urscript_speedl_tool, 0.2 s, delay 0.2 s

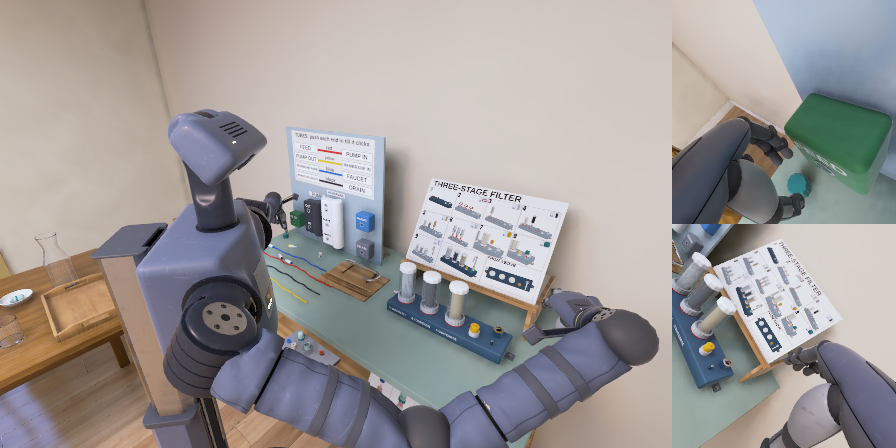R 426 482 516, 25 91 34, 12 -37 92, 96, tips 15 -12 123, 21 106 124, 4 106 125, -13 107 122, -28 104 102. L -278 687 1497, 18 98 5, 31 0 -95, 40, tips 15 -19 125, 24 -74 125, 6 -74 125, -10 -41 66, -21 -39 59. Base. Camera 742, -1 41 91, 100 3 0

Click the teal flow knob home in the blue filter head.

speedl(in_tool([0.000, 0.000, 0.000, 0.00, 0.00, 0.00]), a=5) # right
rq_move(0) # right
set_thumb([0.000, 0.000, 0.000]) # right
set_index([0.000, 0.000, 0.000]) # right
set_middle([0.000, 0.000, 0.000]) # right
set_ring([0.000, 0.000, 0.000]) # right
set_little([0.000, 0.000, 0.000]) # right
speedl(in_tool([-0.009, -0.002, 0.016, -0.01, 0.00, 0.04]), a=5) # left
rq_move(150) # left
set_thumb([0.000, 0.000, 0.000]) # left
set_index([0.000, 0.000, 0.000]) # left
set_middle([0.000, 0.000, 0.000]) # left
set_ring([0.000, 0.000, 0.000]) # left
set_little([0.000, 0.000, 0.000]) # left
set_base([0.000, 0.000, 0.00])
